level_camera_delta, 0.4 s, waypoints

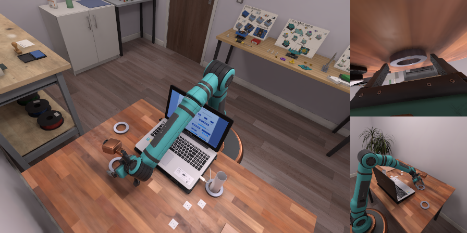R -198 896 498, -59 67 45, -61 0 -80, 110. Base. Camera 916, 8 71 70, 99 -11 0

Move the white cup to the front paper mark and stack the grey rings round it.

R498502501500500500500 B500500500
